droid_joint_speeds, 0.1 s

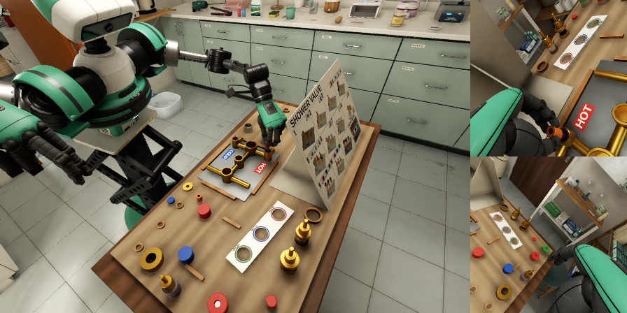R joints 58 137 -24 120 130 -63 5, 350 -411 359, 0 0 -100, 100 0 0, 96, tips 15 -12 123, 23 106 124, 6 106 125, -10 40 66, -21 39 60. L joints 79 30 -64 87 67 -66 6, 603 31 101, 0 0 -100, -71 71 0, 9, tips 15 -34 124, 25 -57 125, 6 -58 125, -10 -43 56, -22 -42 51. Torso joints 203. Base. Camera 738 -545 604, -30 66 -69, 94 34 -8

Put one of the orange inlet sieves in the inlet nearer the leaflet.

[0.00, 0.00, 0.00, 0.00, 0.00, 0.00, 0.00, 0.00, 0.000, 0.000, 0.000, 0.000, 0.000, 0.000, 0.000, 0.000, 0.000, 0.000, 0.000, 0.000, 0.000, 0.000, 0.000, -0.06, 0.00, -0.02, 0.00, -0.04, 0.06, 0.00, 1.00, 0.000, 0.000, 0.000, 0.000, 0.000, 0.000, 0.000, 0.000, 0.000, 0.000, 0.000, 0.000, 0.000, 0.000, 0.000, 0.000, 0.000, 0.000, 0.00]
